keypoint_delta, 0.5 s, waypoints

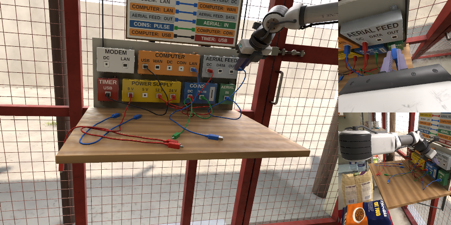R 282 26 870, -17 69 70, 97 0 24, 14. Base. Camera 231, 2 26 97, 100 -7 0

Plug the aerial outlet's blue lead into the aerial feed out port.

R497516516516496508489496500 B500500500
